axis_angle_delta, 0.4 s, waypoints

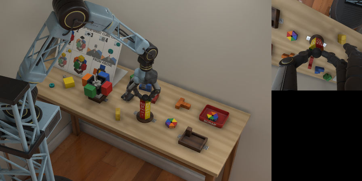R 434 -454 151, 0 0 -100, -15 99 0, 29, tips 0 -28 175, 30 94 176, 0 24 177, -30 94 176. Camera -988 -895 1475, 71 25 -66, 33 -94 0

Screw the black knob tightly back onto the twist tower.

position: 0.0 0.0 0.0; rotation: 0.00 0.00 -1.00 46.8; gripper: 1.4; thumb: 0.0 1.8 -0.6; index: 0.0 0.0 0.0; middle: 0.0 -2.7 -1.1; ring: 0.0 0.0 0.0
